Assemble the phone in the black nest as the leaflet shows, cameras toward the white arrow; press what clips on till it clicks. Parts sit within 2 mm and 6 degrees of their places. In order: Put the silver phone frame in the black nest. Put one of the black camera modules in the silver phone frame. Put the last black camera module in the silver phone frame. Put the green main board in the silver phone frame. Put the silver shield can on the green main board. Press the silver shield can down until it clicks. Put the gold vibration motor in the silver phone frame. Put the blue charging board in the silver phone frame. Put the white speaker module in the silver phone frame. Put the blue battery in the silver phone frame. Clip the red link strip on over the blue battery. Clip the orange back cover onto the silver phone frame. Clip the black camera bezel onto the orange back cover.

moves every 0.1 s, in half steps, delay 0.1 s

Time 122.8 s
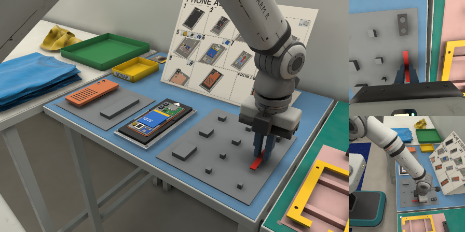C533 R547608375501600500579499439011e487485342

R463452521
R436460537
R412470553
R398478560
R391486565499502502500
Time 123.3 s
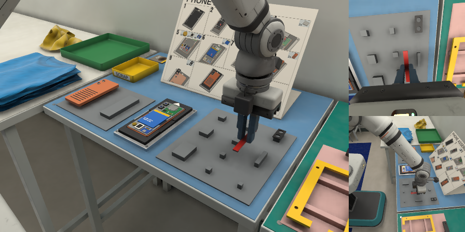C533 R536599382502600500579499439011e478478343

R391492565
R390498566
R391502565
R397506562
R405510555
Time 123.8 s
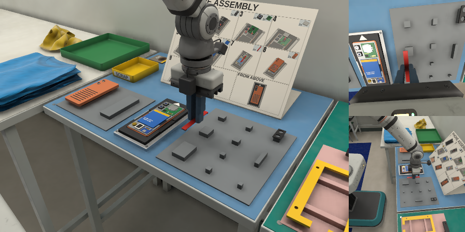C533 R508597399501600499579498439011e464473351

R420516547
R435522539
R457526526
R476526516
R490516505
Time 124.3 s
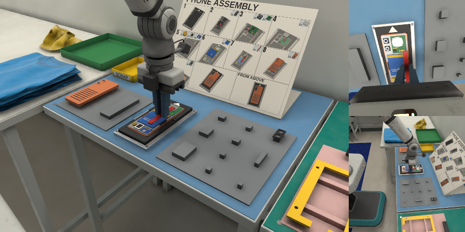C533 R489603410501600499579499439011e456474360

hold
R500500500501500498500
hold
hold
hold
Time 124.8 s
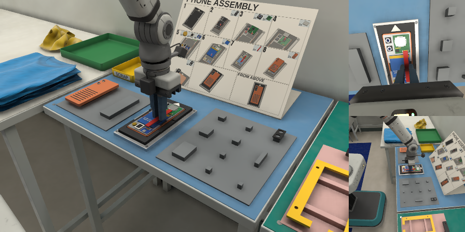C533 R488604411501600500579499439011e455475360

hold
R500502500
R500506500500502500500
R501508498
R501506498
R500506500
R498508499
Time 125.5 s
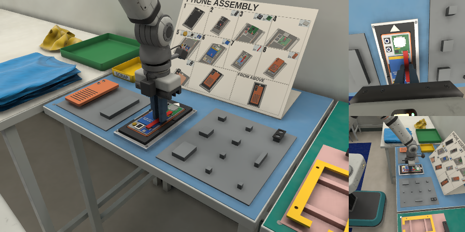C533 R488605411501600500578499438011e456475361

hold
hold
hold
hold
hold
R501502498499500502514
